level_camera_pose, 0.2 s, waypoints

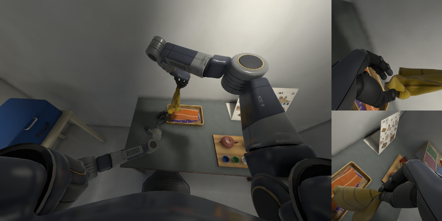R 78 425 453, 0 100 0, 99 0 12, 0, tips 15 41 126, 22 49 125, 5 47 125, -10 43 56, -22 42 51. L 12 625 392, 78 -8 63, 55 -40 -73, 26, tips 15 -26 125, 24 -67 125, 6 -67 125, -10 -40 66, -21 -39 59. Base. Head 3 56. Camera 870, 0 83 56, 100 0 0
R520606363500600500599500512000t500500500i500500500m500500500r500500500l500500500 L503656348578492563555460427026t500500500i500500500m500500500r500500500l500500500 B500500500 E500500

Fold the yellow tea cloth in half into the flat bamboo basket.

Rt502526490i498490496m500490494r499500499l501499501 L505656350577492563555460427027i500499501
